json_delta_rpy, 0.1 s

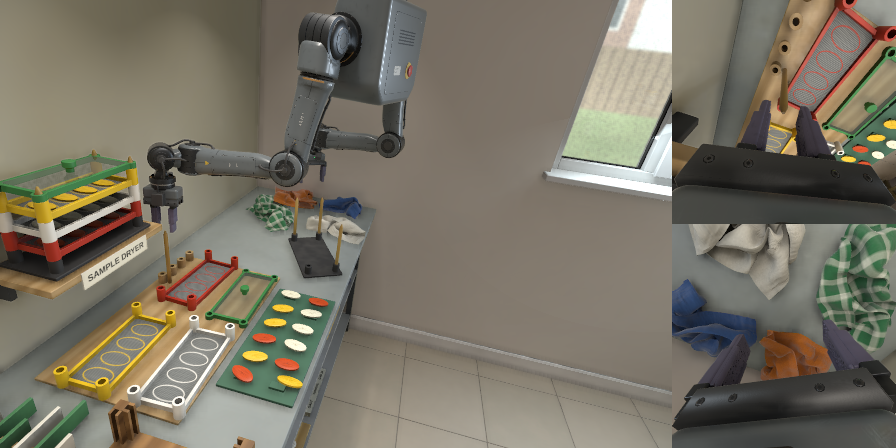R 340 -259 982, 0 0 -100, 57 82 0, 94. L 384 486 1006, -5 8 -100, -87 -50 0, 34. Base. Camera -495 1159 1546, 39 -81 -43, -87 -48 11

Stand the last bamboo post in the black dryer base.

{"left": {"position": {"x": -0.8, "y": 0.4, "z": -16.6}}}
